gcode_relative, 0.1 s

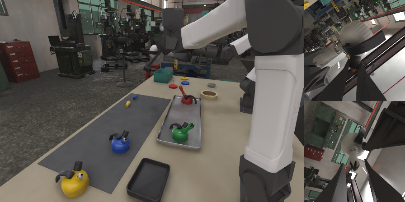R 430 -123 259, 94 32 12, -29 56 78, 36. L 472 -73 291, 40 -92 -2, 64 27 72, 18. Camera 178 583 363, 41 -81 -43, -89 -46 1

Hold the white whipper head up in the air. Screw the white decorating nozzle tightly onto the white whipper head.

T1 G91 G1 X0.0 Y1.1 Z0.9 A-11.9 B-4.4 C-1.0 S36.1
T2 G91 G1 X0.0 Y0.0 Z0.0 A0.0 B0.0 C0.0 S7.7
